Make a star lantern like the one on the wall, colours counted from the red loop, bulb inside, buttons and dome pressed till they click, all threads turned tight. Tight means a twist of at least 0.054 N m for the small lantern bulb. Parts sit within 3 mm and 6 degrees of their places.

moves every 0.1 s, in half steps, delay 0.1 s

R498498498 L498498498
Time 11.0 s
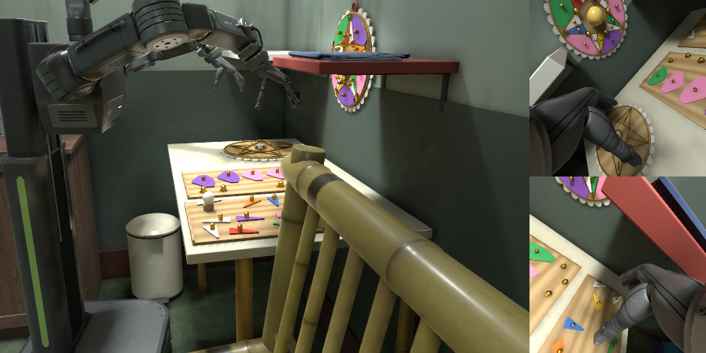C517 R508543549500600500600500507081t513490603i518589604m503590605r489590602l476588586e447493480 L467544659500600500400500493081t513510603i518411604m503410605r489410602l476412586e379517693

R498504498 L498504498
R498518498e502520500 L498518498e502516500
R498538498e502538500 L498536498e500534500
R498556498e502554500 L498554498e500550500
R498562498e502560500 L498562500e500556500
R498560498e502560500 L498560500e500558500
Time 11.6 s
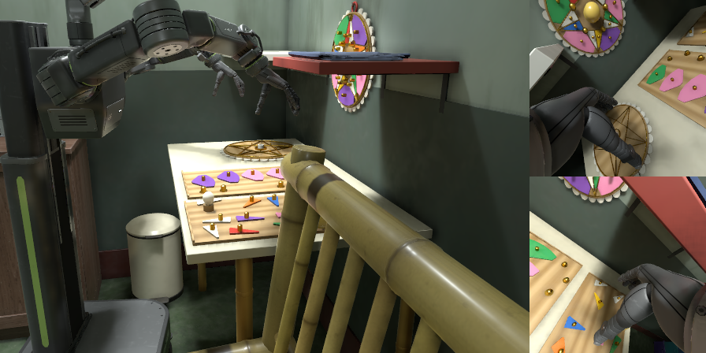C517 R508548549500600500600500507081t513490603i518589604m503590605r489590602l476588586e448497480 L467549659499600500400499493081t513510603i518411604m503410605r489410602l476412586e379521693

R498556498e502558500 L496556499e500556500
R496546497e500552502 L496546497e502550500
R496530497e498540502 Le504536499
L498512498
hold
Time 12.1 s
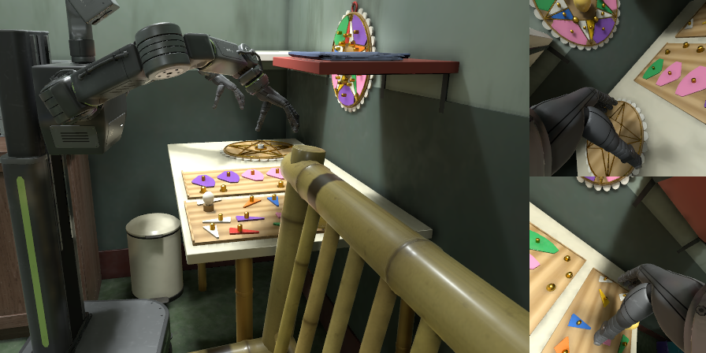C517 R508558549500600500600500507081t513490603i518589604m503590605r489590602l476588586e448508480 L466559659500600500400500493081t513510603i518411604m503410605r489410602l476412586e379532693

R498500500
hold
L498500498
R498500498
B500500499
B500505490
B501513474
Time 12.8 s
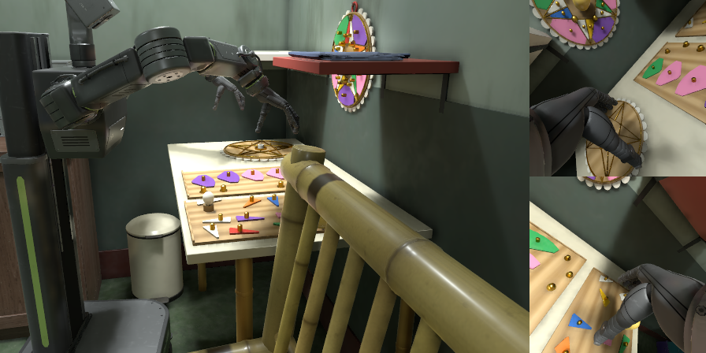C517 R508559549500600500600500507081t513490603i518589604m503590605r489590602l476588586e446509480 L467560658500600500400500493081t513510603i518411604m503410605r489410602l476412586e380533694

B502520457
B503525448
B503525449
B502519459
B501510477
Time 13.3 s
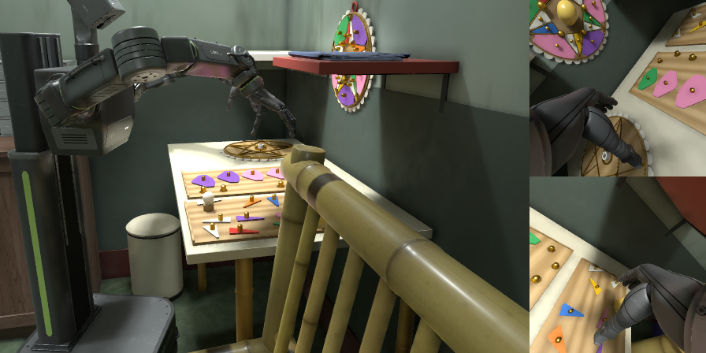C517 R505559538500600500600500492081t513490603i518589604m503590605r489590602l476588586e435509479 L481560653499600500400499508081t513510603i518411604m503410605r489410602l476412586e399533700

hold
hold
hold
hold
hold
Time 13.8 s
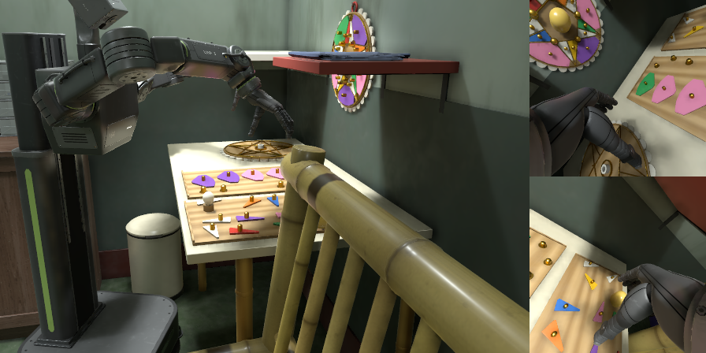C517 R503559534500600500599500488081t513490603i518589604m503590605r489590602l476588586e431509478 L484560650500600500401500512081t513510603i518411604m503410605r489410602l476412586e405533701

hold
hold
hold
Lr500502500
Li501500500m501500500r500521501l501508504
Li502500500r501546487l503534504
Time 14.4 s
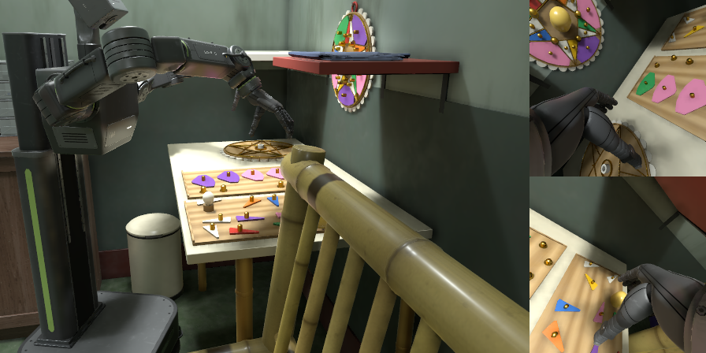C517 R504559535500600500599500488081t513490603i518589604m503590605r489590602l476588586e431509479 L484560650500600500401499512081t513510603i518411604m503410605r489412602l476412586e405533701

Lm502500500r502550465l506552486
Lr502533455l505543464
Ll503521463
Ll500503478
Lr500500496
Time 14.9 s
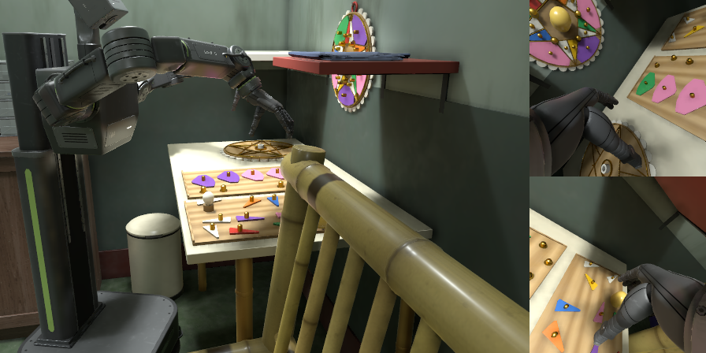C517 R504559535500600500599500488081t513490603i518589604m503590605r489590602l476588586e431509479 L484560650500600500401500512081t513511603i520411604m505410605r492467557l482468553e405533701

R498498496 L500500496t500497501i500506501m500503500l500499497
R498496482504502494500 L504508490500496500500t500491501i500512501m500509500
R497492460510506486500 L513524478500490500500t500489501i500514501m500512500
R492486418517512472500 L531548455500482500500t500489500i500512500m500512500e552466481
R487482374525518457500 L548574433500474500500t500489500i500511500m500512500e583456466
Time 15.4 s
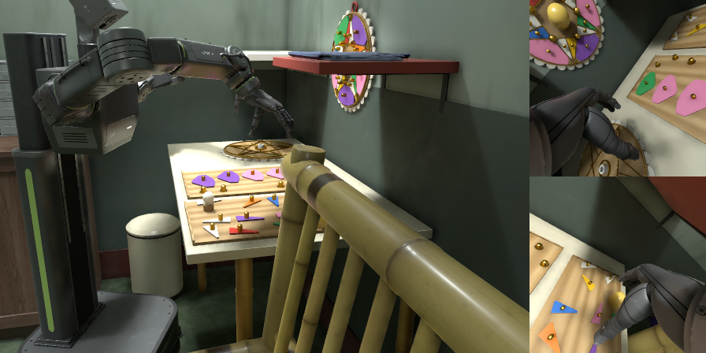C517 R504558530507600504599494485081t513490603i518589604m503590605r489590602l476588586e427511473 L486563648499600500400499507063t513499605i520426606m505422605r492467556l482467551e408530700

R476478331531524447500 L562594413500466498500t500488500i500511500m500512500
R463476305531528441500 L568608400500462498500t500486500i500510500m500512500
R447476291529530443500e319590386 L572614394500460498500i500505500m500505500
R435476289523532445500e314594412 L572616394498458498500t500497500i500503500m500505500
R421478294519532452500e311592438 L572606396498460496500t500497500m500503500
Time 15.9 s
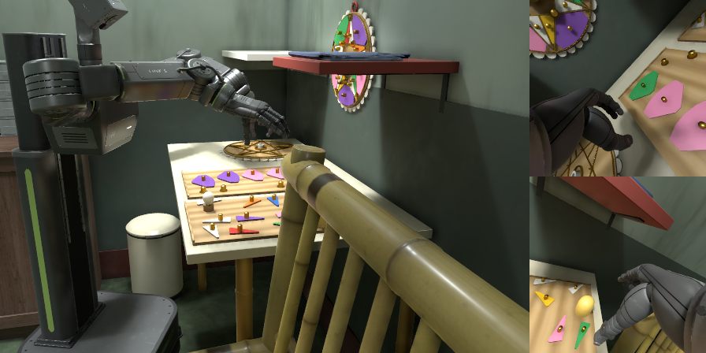C517 R498553493544588518586464464081t513490603i518589604m503590605r489590602l476588586e397526449 L500584630498600501402498482034t513484605i520438606m505436605r492467556l482467551e433521685

R409480300513534460500 L568594402498462496500t500493499i500506499m500505499r500499499l501500499
R395482306509534466500 L556572419500468496500t500498500i500501500m500502500
R386484315505534472500 L543554439500476496500
R374486325503534478500e342578522 L525536463500484496500
R364488335502534484500e355576535 L514522484
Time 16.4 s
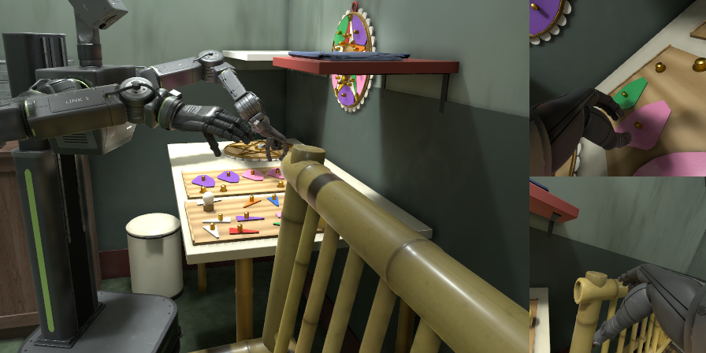C517 R482549458566574512567449446081t513490603i518589604m503590605r489590602l476588586e368540445 L510597615499600501407500463029t513481604i520440606m505440605r492466555l483467550e450523668

R354490345500534488500e365568547 L504512496
R351492357500534492500e375558555 L502506500
R355494377500530496500e395540554 L500504502
R370496401500526498500e411528552
R402496430500520500500e435518540
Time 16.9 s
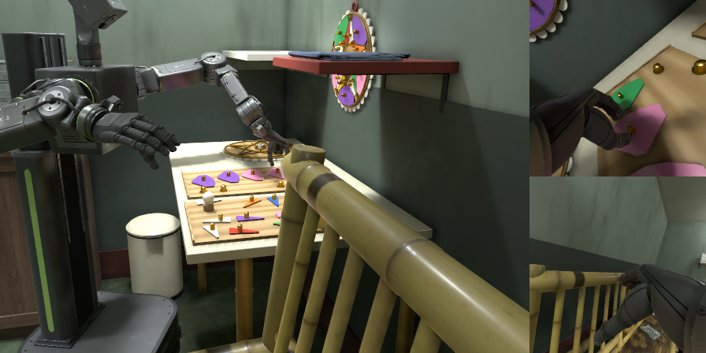C517 R452548427572569496548445432081t513490603i518589604m503590605r489590602l476588586e338554456 L511600614500600501408501461029t513482605i520440606m505440605r492466555l483467550e453525664

R433496458
R463498479
hold
hold
hold
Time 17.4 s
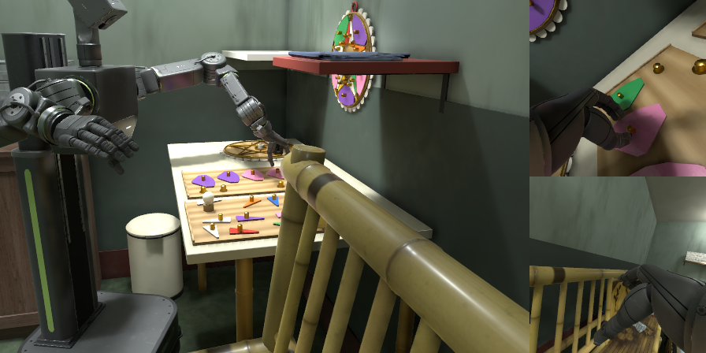C517 R443548421572569492545445429081t513490603i518589604m503590605r489590602l476588586e332555459 L511600614500600501408501461029t513482605i520440606m505440605r492466555l483467550e453525664

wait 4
R498496502 L498498502
hold
hold
L498498502
hold
hold
L496508500t500497500i500504500m500503500
L494516500498500502500t500495500i500506500m500505500
L494526498i500506500m500505500
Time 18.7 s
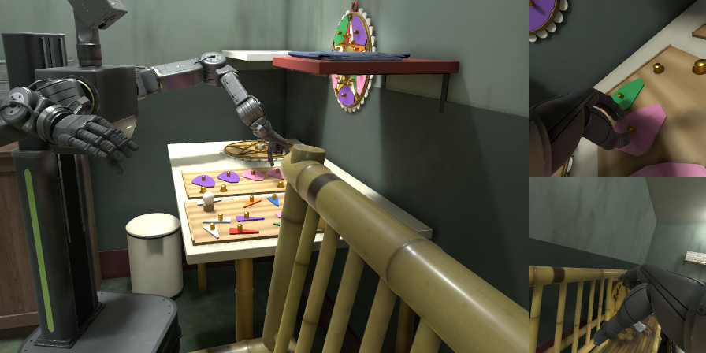C517 R443547421572569492545446429081t513490603i518589604m503590605r489590602l476588586e332555459 L511600614500600501408501461027t513481605i520442606m505441605r492466555l483467550e453526664

L494528498t500495500i500506500m500505500
L496526500t500496500i500506500m500505500
L496522500t500496500i500506500m500505500
Lt500495500i500506500m500505500
Lt500495500i500507500m500505500
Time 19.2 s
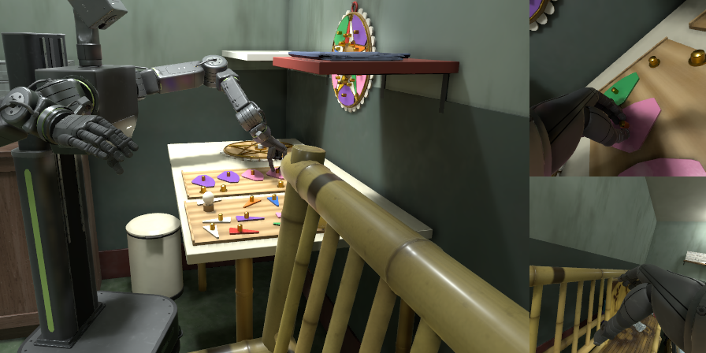C517 R443547421572569492545446429081t513490603i518589604m503590605r489590602l476588586e332555459 L510605613499600500408499461012t513474605i520450606m505448605r492466555l483467550e453528663

L498502502t500495500m500505500
Lt500500499i500501499m500506500
Lt500498499i499502498m500504499
L498500502t500493498i499506498m500501499
L498490502r500500498l500500498e500492498
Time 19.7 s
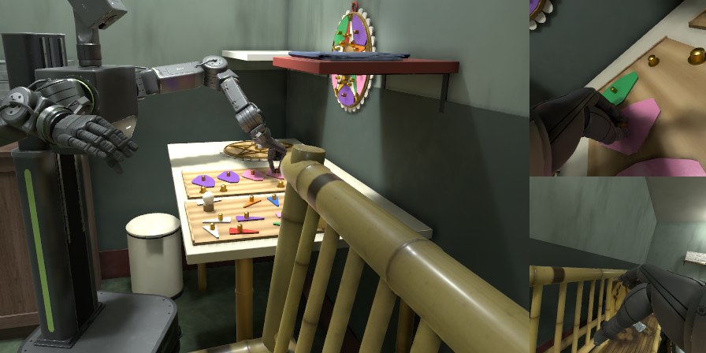C517 R443547421572569492545446429081t513490603i518589604m503590605r489590602l476588586e332555459 L510606613500600500408500461006t513474605i520455606m505455606r492466555l483467550e453528663

L498476504500504500500e494480504
L494456518500514498500t502493498m500501499r500500498l500500498
L491442536500530498500
L483448562500552500500e430498596
L476462587500574500500e403516620
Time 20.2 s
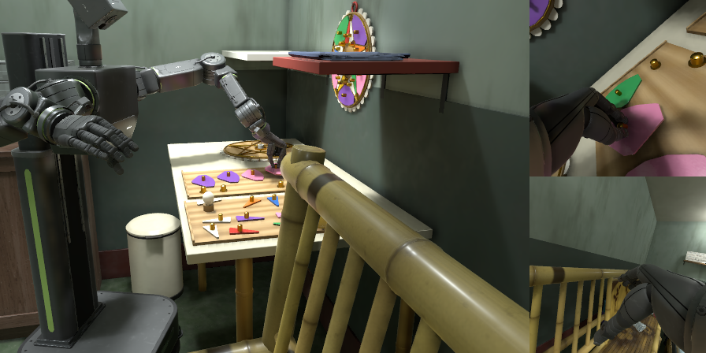C517 R443547421572569492545446429081t513490603i518589604m503590605r489590602l476588586e332555459 L510599616500600500405500470005t511473605i520457606m506454605r492466553l482467547e448525671

L472478605500590500500e383540629
L471490615500598500500e379546615
R498498502 L469496619500602498500e378546597
L469498623498602498500t504492498i499502499r500500499e394540573
L471498623498602496500
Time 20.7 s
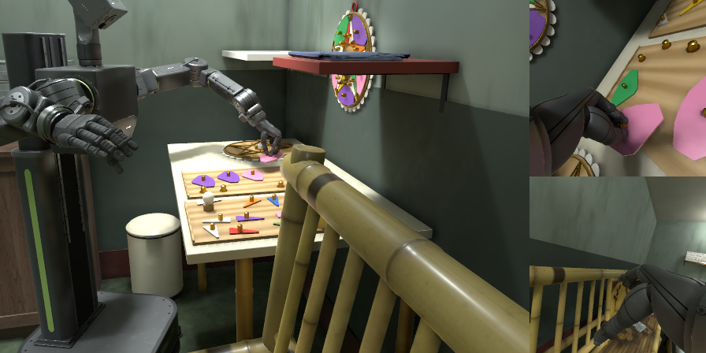C517 R443547421572569492545445429081t513490603i518589604m503590605r489590602l476588586e332555459 L504596637498600501405497531005t511473605i520457606m506454605r492466553l482467547e426532692

L473496623498602496500
L473496621496602496500
L471494617496602498500
L471494611494600498500
L472494601496594498500
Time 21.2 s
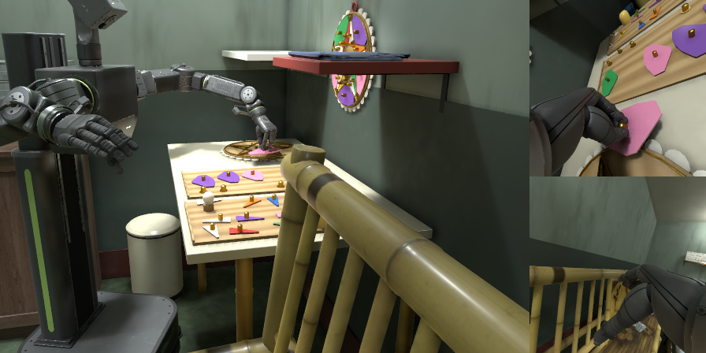C517 R443547421572569492545445429081t513490603i518589604m503590605r489590602l476588586e332554459 L499597659499600502441497580005t512473605i520457606m506454605r492466552l482467547e418536697

L478496579496574500500
L485498552498552500500
L491506528
L494514512500514502500
L496516506
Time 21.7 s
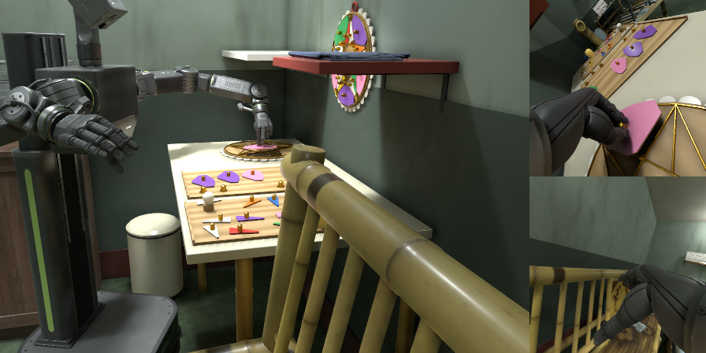C517 R443547421572569492545445429081t513490603i518589604m503590605r489590602l476588586e332554459 L495597674500600500484500599005t512473605i520457606m506454605r492466552l482467547e422538694

L498514502
L498510500
hold
L498502500
hold
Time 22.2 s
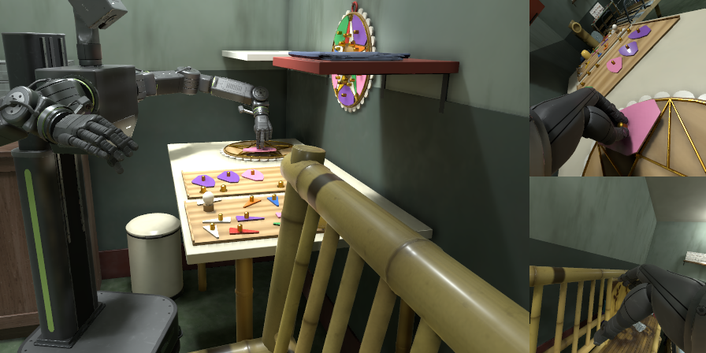C517 R443547421572569492545445429081t513490603i518589604m503590605r489590602l476588586e332554459 L495599674499600500486500599005t512473605i520457606m506454605r492466552l482467547e423538694

hold
hold
L500500496
L500500494500498498500
L500500490500496498500
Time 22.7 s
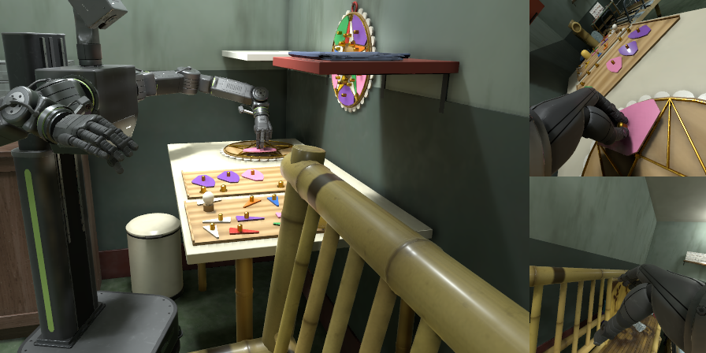C517 R443547421572569492545445429081t513490603i518589604m503590605r489590602l476588586e332554459 L495599674499600500486500599005t513473605i520457606m506454605r492466552l482467547e423539694

L498500490500494500500
L498498492500496500500
hold
hold
hold
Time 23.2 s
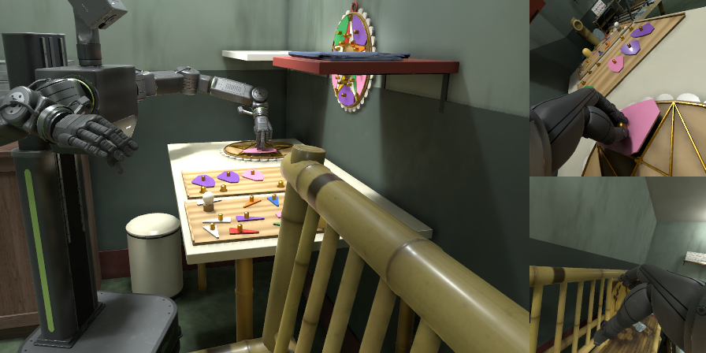C517 R443547421572569492545445429081t513490603i518589604m503590605r489590602l476588586e332554459 L495600672500600500483500599005t513473605i520457606m506454605r492466552l482467547e423539694

hold
hold
L498508500500502500500
L498516500500506502500
L500522500
L500522500e514500494
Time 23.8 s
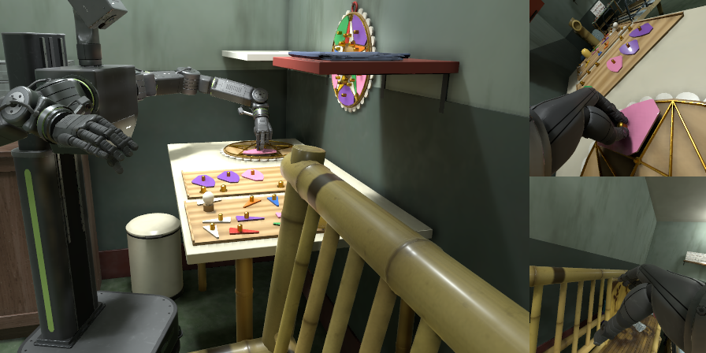C517 R443547421572569492545445429081t513490603i518589604m503590605r489590602l476588586e332554459 L495601672499600500485500599005t513473605i520457606m506454605r492466552l482467547e423539694

L498518500
L498514500
hold
hold
hold
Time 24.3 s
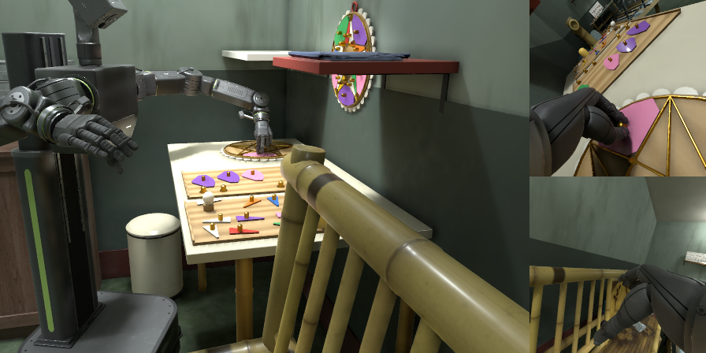C517 R443547421572569492545445429081t513490603i518589604m503590605r489590602l476588586e332554459 L495604672499600500486499599005t513473605i520457606m506454605r492466552l482467547e425539693

Lt501494499i500501500
Lt500498500m500501500
Lt500501500i500499500m500499500
Lt500502500m500498500
Lt500502500i500498501m500497500
L498496502t501502500i500496501m500497500
L498488502t501505500i499492500m500495500r500500501
L498476500t501511499i499482498m500490500r500500502l500500501
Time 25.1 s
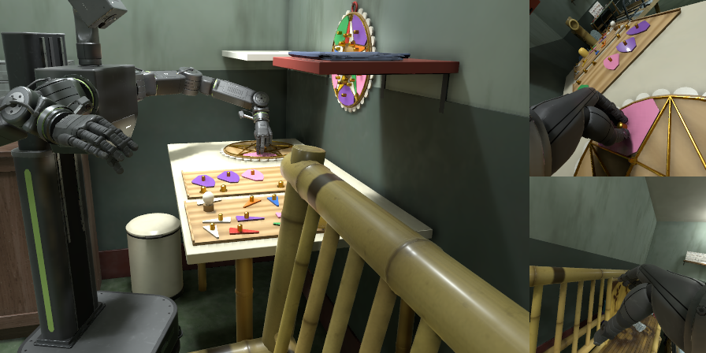C517 R443547421572569492545445429081t513490603i518589604m503590605r489590602l476588586e332554459 L495604672499600500486499599011t512475605i520454606m506451605r492466552l482467547e425539693

L494462492498502500500t500509499i499484498m500490500
L488454480500504500500t500504499i500490499r500500502l500500501
L471462449500510500500t500499500r500500502l500500501
L454474415500516500500l500500501
L433488382498522500500m500499500l500500501
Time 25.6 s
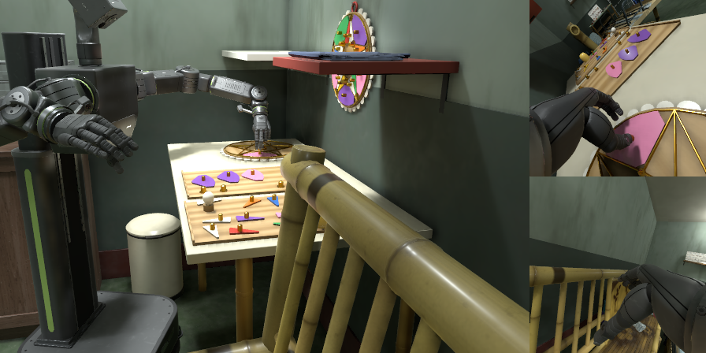C517 R443547421572569492545445429081t513490603i518589604m503590605r489590602l476588586e332554459 L493598668499600501489499599031t513483604i519439605m506440605r492466555l482467549e422538694

L419494358498526500500l500500501
Re498500500 L412496342498530500500e488494506
L408498336498530500500e506492496
L406498332498532500500e522490489
L404498332498532500500e538490481
